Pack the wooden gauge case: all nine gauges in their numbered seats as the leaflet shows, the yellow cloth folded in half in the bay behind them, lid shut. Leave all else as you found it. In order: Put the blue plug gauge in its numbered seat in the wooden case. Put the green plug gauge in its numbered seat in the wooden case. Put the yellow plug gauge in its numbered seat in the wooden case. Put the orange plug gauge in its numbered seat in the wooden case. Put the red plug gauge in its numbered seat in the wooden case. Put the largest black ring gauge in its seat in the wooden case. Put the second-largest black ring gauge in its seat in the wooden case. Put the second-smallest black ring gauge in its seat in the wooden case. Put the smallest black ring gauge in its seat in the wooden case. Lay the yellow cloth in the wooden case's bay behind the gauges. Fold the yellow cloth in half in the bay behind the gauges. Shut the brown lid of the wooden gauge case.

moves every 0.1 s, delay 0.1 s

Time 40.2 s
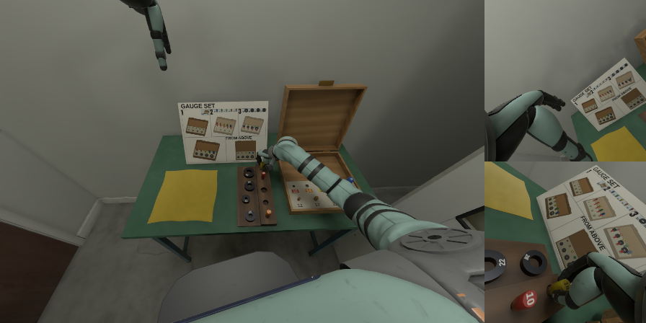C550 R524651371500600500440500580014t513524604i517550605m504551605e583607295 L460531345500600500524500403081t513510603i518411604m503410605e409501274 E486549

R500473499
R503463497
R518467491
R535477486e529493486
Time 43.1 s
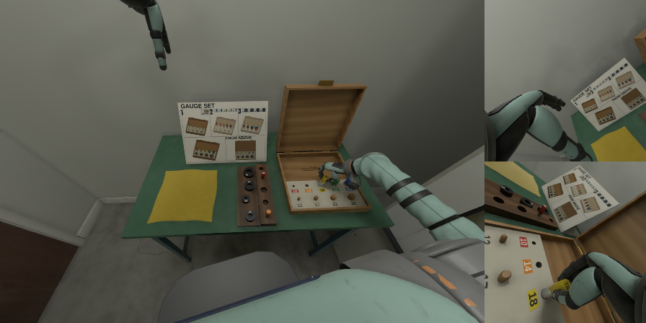C550 R588646347500600500440500580013t513525604i517550605m503551605e620593259 L459531345500600500524500403081t513510603i518411604m503410605e409501274 E486549

R500509499
R499508499
R499505499e495507499
hold
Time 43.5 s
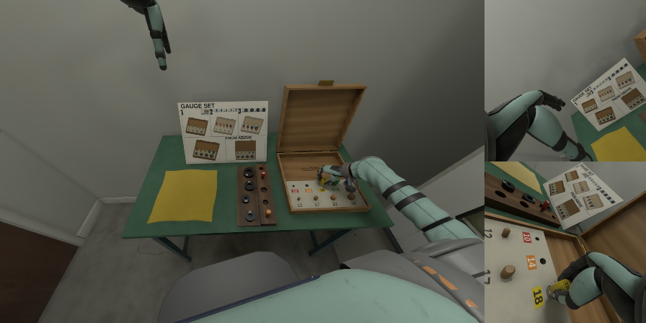C550 R588650347500600500440500580013t513525604i517550605m503551605e618596259 L459531345500600500524500403081t513510603i518411604m503410605e409501274 E486549

R499499498
hold
hold
hold
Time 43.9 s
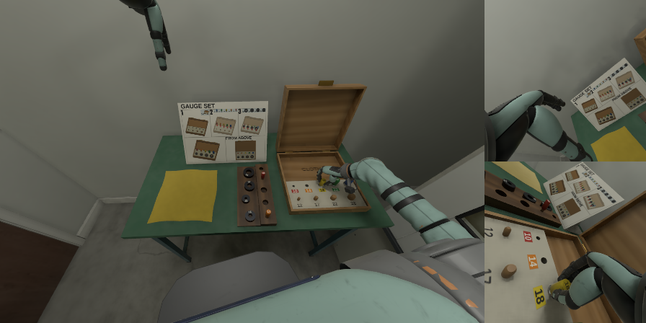C550 R588651347500600500440500580013t513525604i517550605m503551605e617597259 L459531345500600500524500403081t513510603i518411604m503410605e409501274 E486549

R500499499t500510497i500493498m500496498
Rt501500500i500499500m500499500
R499499499t500499500i500501500m500501500
Rt500499500i500502500m500502500
